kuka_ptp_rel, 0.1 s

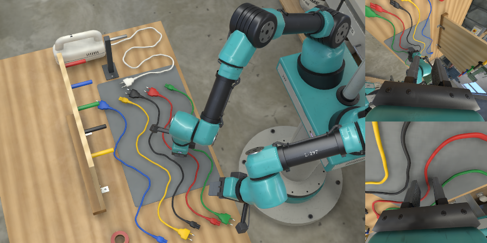R joints -25 58 92 -28 43 -104, 650 27 29, 0 -1 -100, -47 -88 1, 30. L joints 0 19 98 13 36 -127, 640 291 306, 47 -42 -77, 76 -25 60, 30. Camera 957 691 1676, -19 -41 -89, -95 31 5

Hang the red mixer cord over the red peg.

R: PTP_REL {A1 0.04, A2 0.26, A3 -0.17, A4 -0.06, A5 -0.09, A6 0.04}
